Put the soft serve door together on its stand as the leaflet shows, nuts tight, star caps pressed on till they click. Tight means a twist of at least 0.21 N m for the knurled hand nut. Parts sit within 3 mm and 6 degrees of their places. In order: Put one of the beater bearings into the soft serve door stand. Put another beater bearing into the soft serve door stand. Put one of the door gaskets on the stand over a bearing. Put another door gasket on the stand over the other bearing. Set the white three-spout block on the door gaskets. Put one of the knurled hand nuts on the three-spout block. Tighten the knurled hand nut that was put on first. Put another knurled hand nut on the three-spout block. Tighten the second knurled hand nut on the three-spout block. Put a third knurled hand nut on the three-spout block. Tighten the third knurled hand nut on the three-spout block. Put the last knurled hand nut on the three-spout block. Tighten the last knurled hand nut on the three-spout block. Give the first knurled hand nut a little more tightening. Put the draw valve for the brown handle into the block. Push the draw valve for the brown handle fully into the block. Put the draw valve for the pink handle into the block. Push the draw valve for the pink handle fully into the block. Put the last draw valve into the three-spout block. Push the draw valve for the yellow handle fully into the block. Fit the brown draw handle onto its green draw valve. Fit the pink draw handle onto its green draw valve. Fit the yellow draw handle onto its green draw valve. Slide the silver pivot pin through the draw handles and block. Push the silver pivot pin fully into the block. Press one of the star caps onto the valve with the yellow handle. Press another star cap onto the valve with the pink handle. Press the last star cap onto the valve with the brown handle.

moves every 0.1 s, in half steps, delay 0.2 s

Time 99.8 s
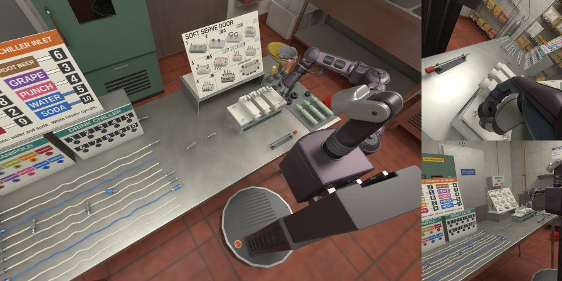C559 R605687434500600501419501441024t513521604i520557605m505557605r491535547l482535543e669637404

R500498498
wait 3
R498502496
R498506496
R498510496
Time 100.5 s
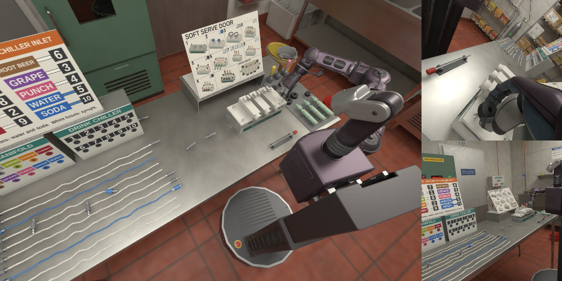C559 R605687433500600500420500441024t513521604i520557605m505557605r491535547l482535543e669637404

R498510498
R498510498
R500510498
R500510498
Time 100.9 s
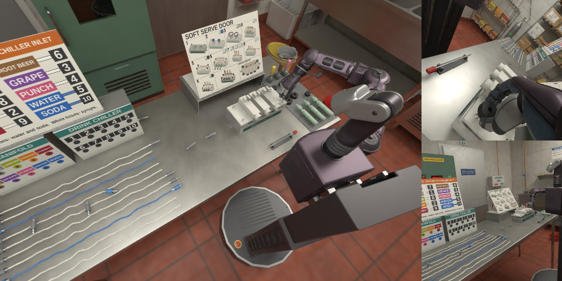C559 R605689433500600500420500441024t513521604i520557605m505557605r491535547l482535543e669638404

R500510498
R498508498
R498508496
R498508496
